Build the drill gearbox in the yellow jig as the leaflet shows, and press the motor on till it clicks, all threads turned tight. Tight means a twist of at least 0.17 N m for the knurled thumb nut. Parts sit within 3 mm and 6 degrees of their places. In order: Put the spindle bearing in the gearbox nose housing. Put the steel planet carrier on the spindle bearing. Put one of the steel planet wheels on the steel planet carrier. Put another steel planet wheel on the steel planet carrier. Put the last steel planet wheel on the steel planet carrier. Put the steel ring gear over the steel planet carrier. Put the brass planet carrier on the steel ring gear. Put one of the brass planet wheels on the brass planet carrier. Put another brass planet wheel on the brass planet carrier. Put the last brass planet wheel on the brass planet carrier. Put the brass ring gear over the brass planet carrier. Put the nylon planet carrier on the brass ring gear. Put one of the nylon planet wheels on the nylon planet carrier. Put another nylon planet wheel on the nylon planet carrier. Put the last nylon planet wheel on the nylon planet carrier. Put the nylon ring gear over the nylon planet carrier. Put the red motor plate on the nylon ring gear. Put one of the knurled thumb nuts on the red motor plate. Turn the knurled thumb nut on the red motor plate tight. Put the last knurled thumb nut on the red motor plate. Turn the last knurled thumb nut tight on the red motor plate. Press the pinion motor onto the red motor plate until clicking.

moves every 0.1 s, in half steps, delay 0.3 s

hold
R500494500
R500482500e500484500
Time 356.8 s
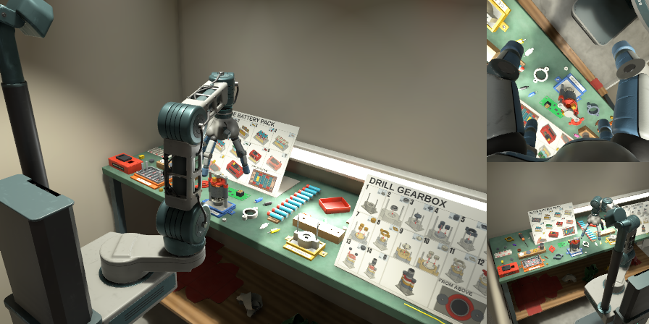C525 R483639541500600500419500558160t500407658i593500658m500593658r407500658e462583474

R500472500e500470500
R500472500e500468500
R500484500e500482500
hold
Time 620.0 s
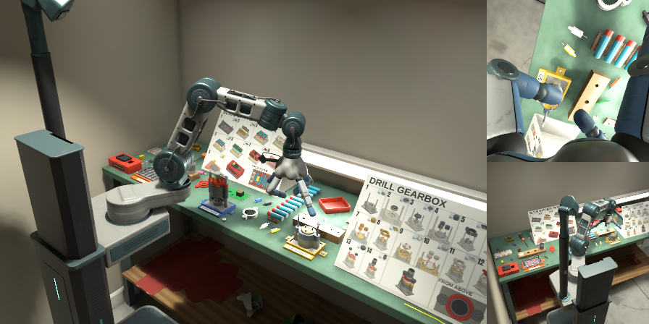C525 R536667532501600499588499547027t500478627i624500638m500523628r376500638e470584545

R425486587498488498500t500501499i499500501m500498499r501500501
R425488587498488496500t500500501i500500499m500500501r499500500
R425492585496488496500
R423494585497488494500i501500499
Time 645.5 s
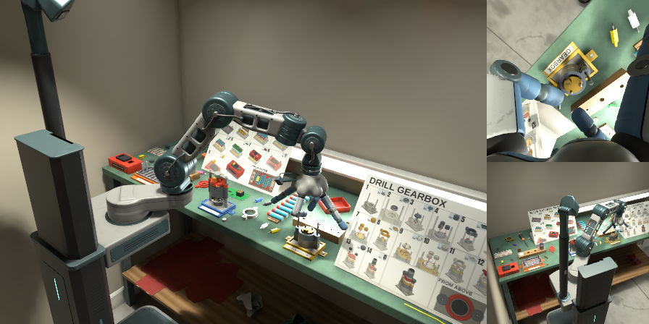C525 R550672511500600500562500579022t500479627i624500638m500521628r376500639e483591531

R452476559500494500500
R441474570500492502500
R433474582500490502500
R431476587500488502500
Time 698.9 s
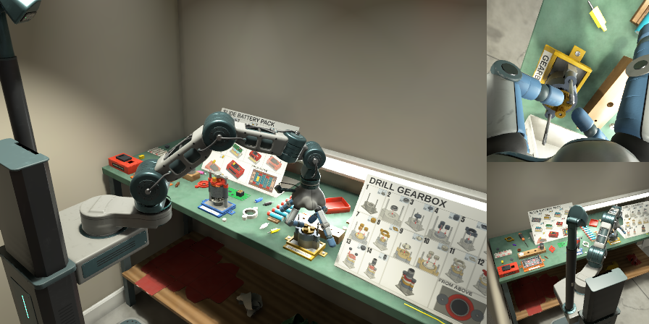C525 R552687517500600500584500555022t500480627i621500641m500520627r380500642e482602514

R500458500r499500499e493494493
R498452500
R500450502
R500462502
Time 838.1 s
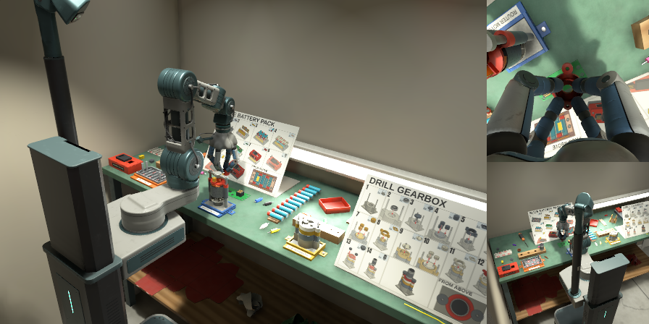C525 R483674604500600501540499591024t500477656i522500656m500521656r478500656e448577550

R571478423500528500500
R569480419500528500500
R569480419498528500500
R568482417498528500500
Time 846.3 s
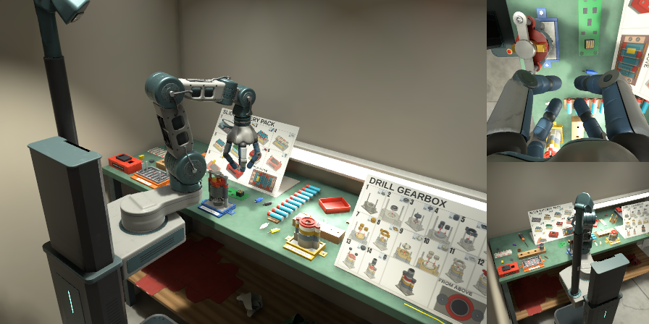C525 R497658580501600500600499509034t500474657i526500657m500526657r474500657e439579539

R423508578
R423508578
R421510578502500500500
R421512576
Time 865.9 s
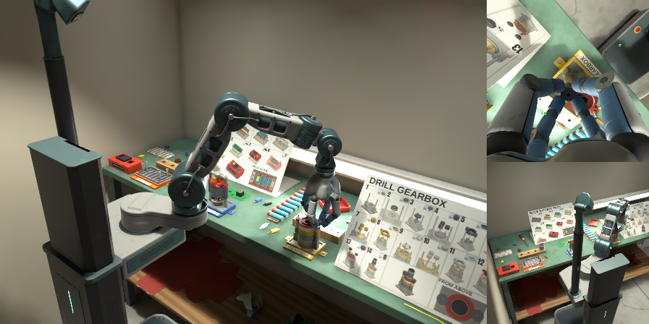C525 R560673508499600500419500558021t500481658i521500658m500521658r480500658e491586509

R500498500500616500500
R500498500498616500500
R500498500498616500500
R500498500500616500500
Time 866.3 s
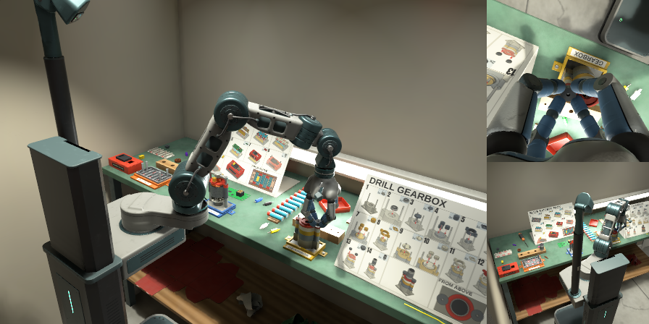C525 R559673507500600501465499594019t500482657i519500657m500520657r481500657e491586511

R500498500500616500500
R502498500500616500500
R502498502500616500500
R502498500500616500500
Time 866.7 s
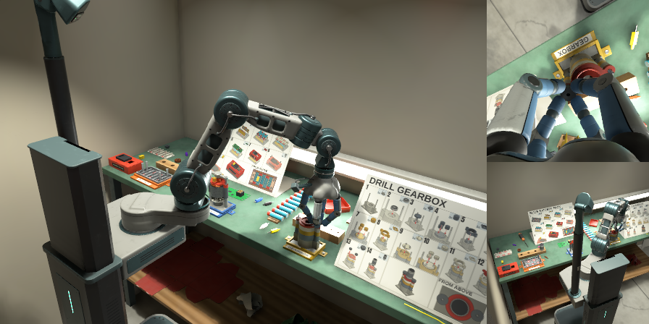C525 R559673507500600500547500588019t500481657i519500658m500520657r481500657e491585514

R500498500500616500500
R500498500500616500500
R500498500500616500500
R500498500500616500500
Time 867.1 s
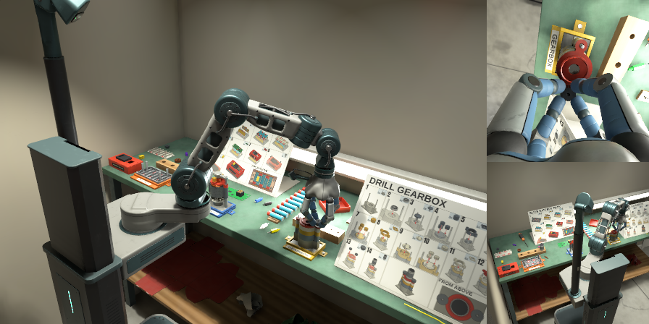C525 R559673508500600500597500524019t500481657i519500658m500520657r481500657e492586517

R500498500498616500500
R500498500500616500500
R500498500500616500500
R500498498500616500500
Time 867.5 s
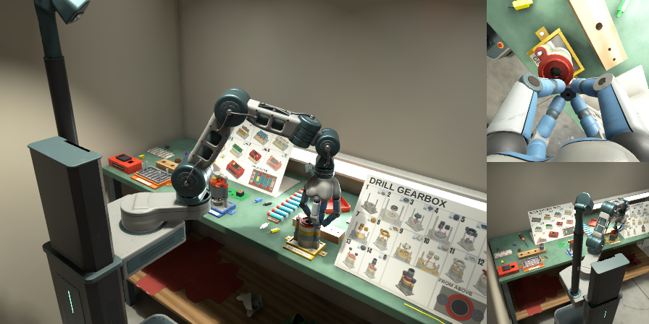C525 R559673508500600501583500444019t500481657i519500658m500520657r481500657e492586520

R500498498500616500500
R500498498500616500500
R500498498500616502500
R500498500500616502500
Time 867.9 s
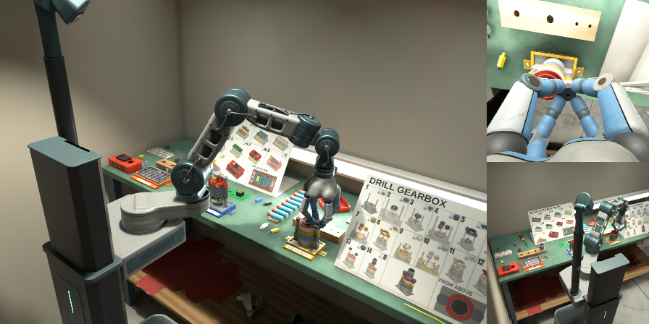C525 R559673508500600500514500401019t500481657i519500658m500520657r481500657e492587523

R500498500500616500500
R500498500498616500500
R500498500498616500500
R500498500500608500500t500506497i490500495m500490495r510500495
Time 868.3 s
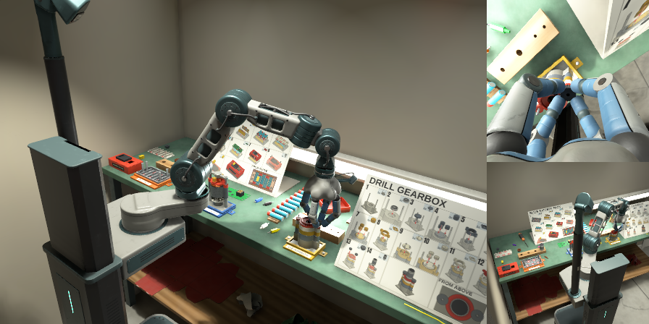C525 R560673508499600501444500417019t500481657i519500658m500520657r481500657e493588525

R500498500500570500500t500502499i497500498m500496498r503500498
Rt500498501i503500501m500502501r498500501
R500498500500504500500t500496500i504500500m500504500r496500500
Rt500495500i505500500m500505500r496500500
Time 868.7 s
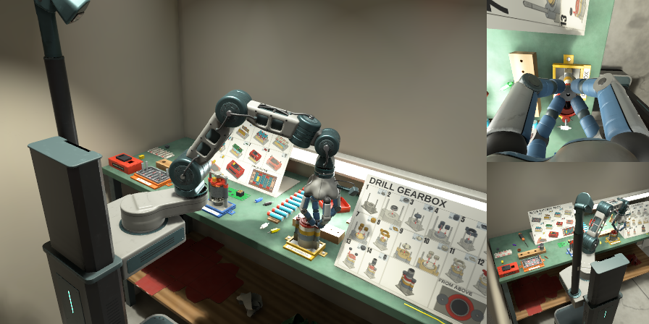C525 R560673508500600500400500495017t500482657i518500657m500518657r482500657e493589527

hold
Rm500502500
Rt500499500r499500500
hold
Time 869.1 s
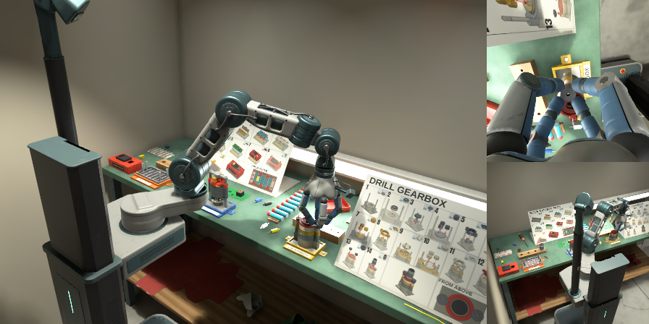C525 R560673507500600500400500507026t500478657i522500657m500523658r478500657e493589527

hold
R498500500500454500500
R498500500500408500500
R500500500500386500500
R502500500500384500500
R500500500500384500500e498492484
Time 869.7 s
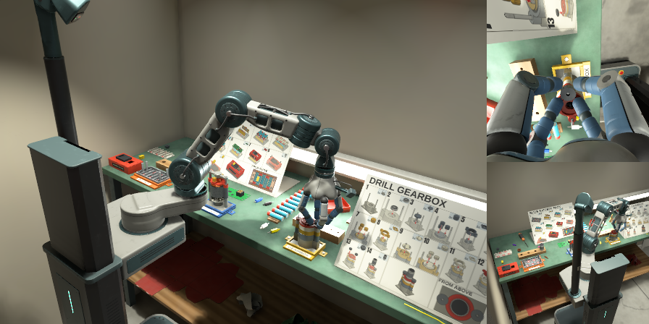C525 R560673508500600500400500495030t500476657i524500657m500525658r476500657e493589527

R500500500500384500500
R500500498500384498500
R500500502502384500500
R498500502500384500500
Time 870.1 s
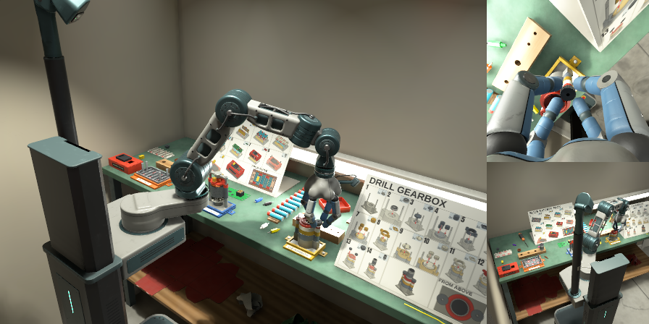C525 R560673508500600500436500423030t500476657i524500657m500525658r476500657e493588525

R500500498500384500500
R500498500500386500500
R500500500500386500500
R500500500500384500500
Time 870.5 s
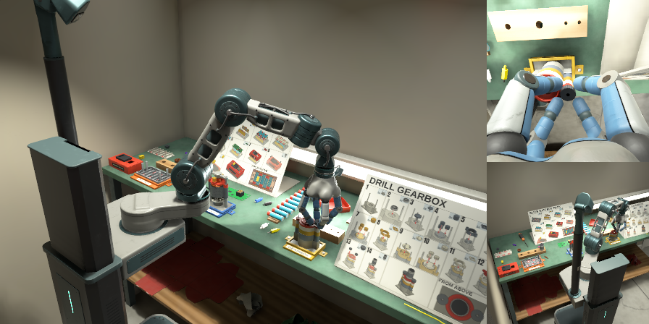C525 R559673508500600500515500401030t500476657i524500657m500525658r476500657e492587522

R500500500500384500500
R500500500500384500500
R500500500500384500500
R500500500500384500500
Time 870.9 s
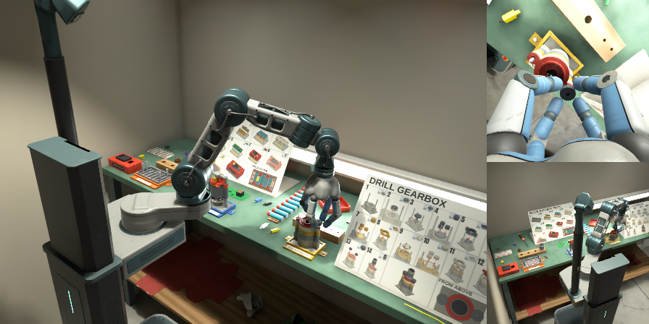C525 R559673508500600500583500445030t500476657i524500657m500525658r476500657e492586520

R500500500500386500500
R500500500500386500500
R500498500500384500500
R500500500500384500500
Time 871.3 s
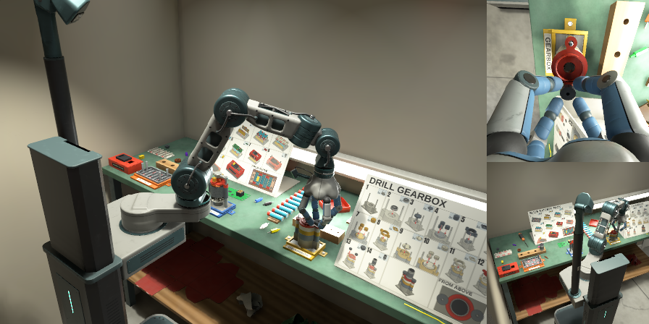C525 R560673507500600500599500515030t500476657i524500657m500525658r476500657e491585517

R500500500500384500500
R500500500500384500500
R500500500500384500500t500504500i495500500m500495500r505500500
R500500500500386500500
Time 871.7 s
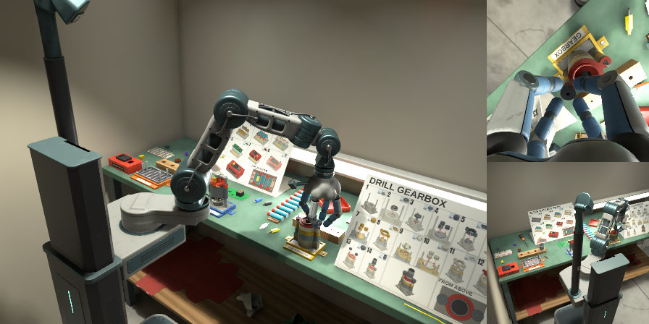C525 R560673507500600500547500588030t500476657i524500657m500525658r476500657e491585514

R500500500500386500500t500504500i495500500m500495500
R500500500500384500500t500504500i498500500r505500500
R500500500500400498500t500501500i497500499m500497499r503500499
R500500500500478498500t500504498i492500496m500491496r508500496
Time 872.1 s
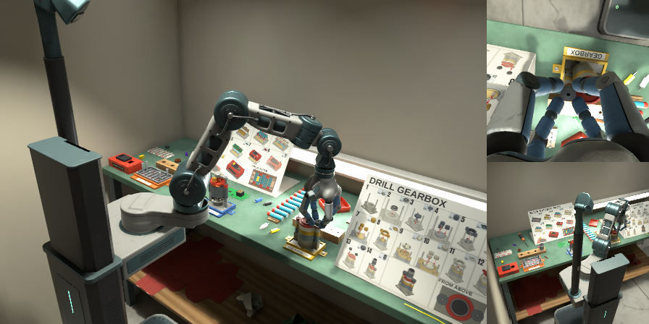C525 R560673508500600500466500594024t500479657i522500657m500522658r479500657e491586511

R498500500500562500500t500507496i486500493m500486493r512500493
R500500500500606500500t500508496i486500493m500486493r514500493
R500498500500616500500
R500498500500616500500r513500494e501498508
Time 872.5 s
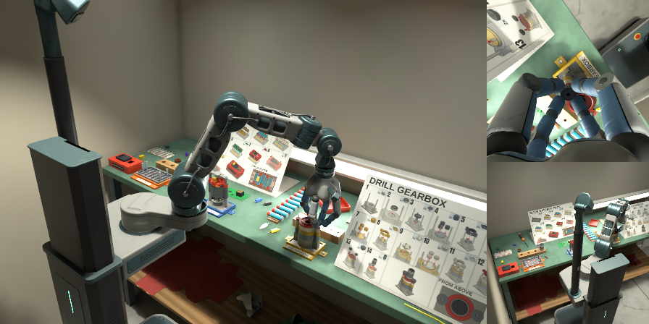C525 R560673508500600500420500560021t500480657i520500658m500520658r480500658e491586509

R500498500500616502500
R500498500500616502500
R500498500500616500500
R500498500500616500500
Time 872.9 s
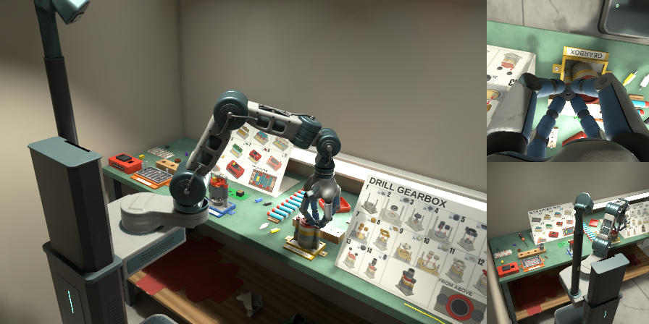C525 R560673508500600500487500599020t500481657i520500657m500519657r481500657e491585512

R500498500500616500500
R500498500500616500500
R500498500500616500500
R500498500500616500500
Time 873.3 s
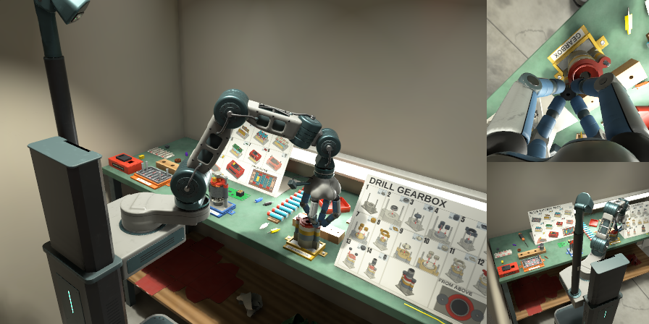C525 R559673507500600501565500576020t500481657i520500657m500519657r481500657e491585515

R500498500500616502500
R500498500500616500500
R500498500500616500500
R500498500500616500500
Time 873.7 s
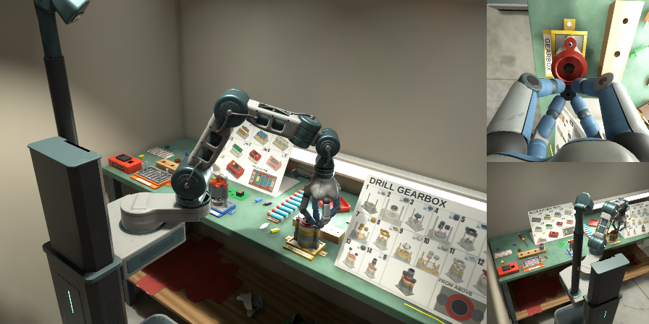C525 R559673507500600500600500503020t500481657i520500657m500519657r481500657e491585518

R502498500500616500500
R500498500500616500500
R500498500500616500500
R500498500500614500500
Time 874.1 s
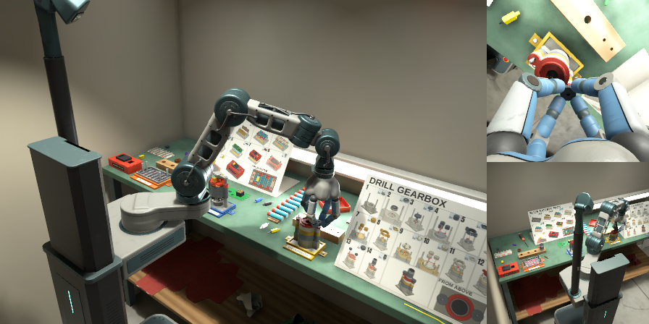C525 R559673508500600501569500427019t500481657i520500657m500519657r481500657e492586521

R500498500500614500500
R500498500500616500500
R500498500500616500500
R500498500498616500500
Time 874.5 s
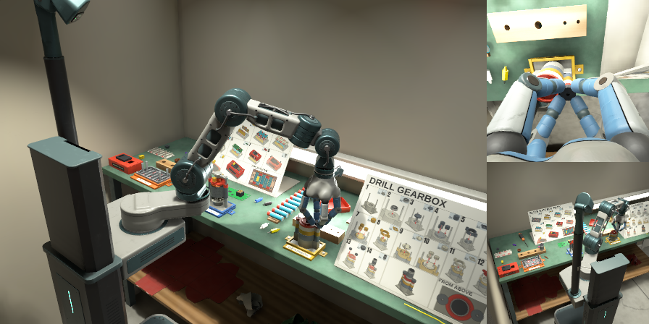C525 R559673508500600501493501400020t500481657i520500657m500519657r481500657e492587523

R500498500500616500500
R500498498500616500500
R500498498500608500500t500506497i490500495m500490495r510500495
R500498500500570500500t500502499i497500499m500497499r503500499
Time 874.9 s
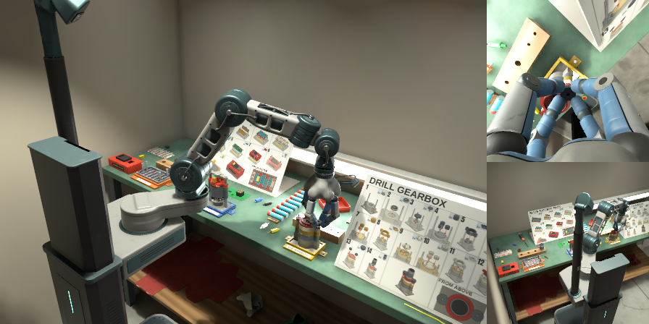C525 R559673508500600500421500439020t500481657i520500657m500519657r481500657e492588526

R500498500500528500500t500499500i501500500m500501500r499500500
Rt500497500i503500500m500503500r497500500
Rt500497500i503500500m500503500
hold
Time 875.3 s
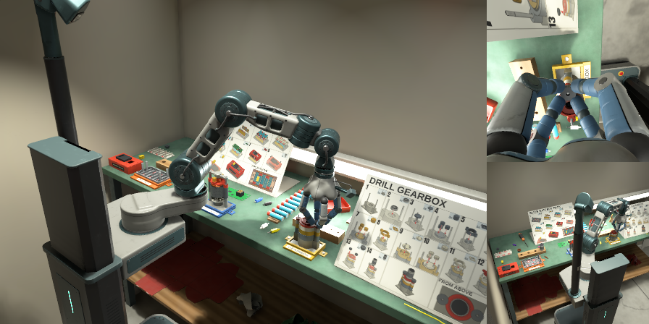C525 R559673508500600501400500505020t500481657i520500657m500520657r481500657e492589527

Rm500502500r498500500
Rt500499500i501500500r498500500
Rt500499500i501500500
hold
Ri501500500r499500500
Rt500499500
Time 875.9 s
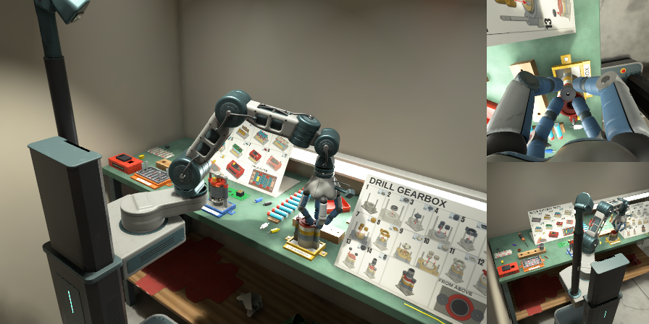C525 R559673508500600501400500507029t500476657i524500657m500524657r476500657e492589527

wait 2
R500500500500454500500
R500500500500408500500
R500500500500386500500
R500500500500384500500
R500500500500384500500
R500500500500384500500
